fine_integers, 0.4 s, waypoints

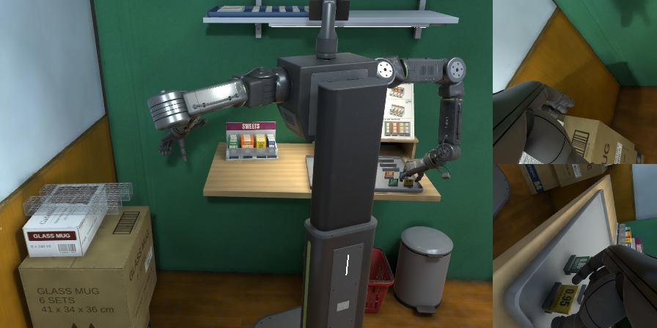R 105 -452 33, 48 -22 -85, 41 91 0, 28, tips 13 11 105, 13 68 105, 6 36 62, -8 33 56, -17 33 50. L 341 429 182, 0 0 -100, -90 -43 0, 81, tips 13 10 103, 18 -89 104, 3 -90 105, -11 -90 102, -24 -88 86. Base. Camera -1158 724 802, 86 -33 -40, -36 -93 0
10473,-45165,3256,5458,25318,-1546,2847,1287,1095,10482,1304,6793,10524,564,3611,6205,-836,3336,5568,-1750,3318,5010,34140,42922,18160,26521,-16811,1,8060,1264,1034,10330,1773,-8904,10425,334,-8954,10524,-1053,-9010,10210,-2364,-8789,8573,0,0,0

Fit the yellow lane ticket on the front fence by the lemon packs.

10385,-45104,3331,5459,25321,-1552,1885,1295,1694,10486,1305,6129,10527,562,3611,6163,-843,3372,5502,-1791,3351,4935,34122,42896,18178,26516,-16809,-5,8060,1265,1034,10330,1773,-8904,10425,334,-8954,10525,-1053,-9010,10210,-2364,-8789,8573,-2,14,-1
